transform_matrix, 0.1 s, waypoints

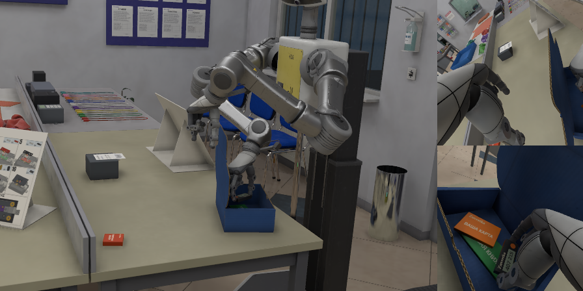R 391 293 61, -6 12 -99, 92 40 0, 41, tips 12 11 134, 16 87 135, 7 49 67, -12 47 60. L 573 429 291, 0 0 -100, -37 93 0, 51, tips 11 -5 134, 16 -97 135, 7 -47 80, -11 -44 71. Base. Camera 1001 1896 667, -30 -92 -25, -95 29 5
right matrix: -0.398 0.916 -0.056 0.391 0.908 0.402 0.117 0.293 0.130 -0.004 -0.992 0.061; gripper: 0.041; thumb: 0.012 0.011 0.134; index: 0.016 0.087 0.135; middle: 0.007 0.049 0.067; ring: -0.012 0.047 0.060
left matrix: -0.927 -0.374 -0.003 0.573 -0.374 0.927 -0.001 0.429 0.003 0.001 -1.000 0.291; gripper: 0.051; thumb: 0.011 -0.005 0.134; index: 0.016 -0.097 0.135; middle: 0.007 -0.047 0.080; ring: -0.011 -0.044 0.071
base: 0.000 0.000 0.000

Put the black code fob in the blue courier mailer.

right matrix: -0.398 0.916 -0.054 0.391 0.908 0.402 0.122 0.293 0.133 0.000 -0.991 0.046; gripper: 0.026; thumb: 0.013 0.028 0.132; index: 0.018 0.070 0.133; middle: 0.007 0.048 0.068
left matrix: -0.930 -0.366 -0.002 0.573 -0.366 0.930 0.001 0.429 0.001 0.002 -1.000 0.291; middle: 0.007 -0.047 0.081; ring: -0.011 -0.044 0.070
